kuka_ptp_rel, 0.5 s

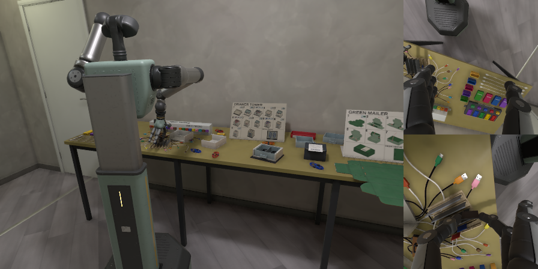R joints 88 19 -116 104 -58 -9 18, 449 -41 81, 3 10 -99, -90 43 2, 31, tips 0 -26 145, 23 92 138, 0 22 147, -23 92 138. L joints 153 -17 146 132 32 28 81, 402 329 336, 0 0 -100, 0 100 0, 126, tips 0 76 145, 23 -74 147, 0 -74 147, -23 -74 147. Torso joints 826. Base. Camera -1153 -531 659, 94 11 -32, 11 -99 -4

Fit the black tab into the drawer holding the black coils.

R: PTP_REL {A1 1.99, A2 19.63, A3 -3.06, A4 14.07, A5 0.66, A6 -6.02, A7 7.77}
R: GRIP(15.9)
L: PTP_REL {A1 0.07, A2 -0.04, A3 0.02, A4 -0.03, A5 0.02, A6 0.11, A7 0.06}
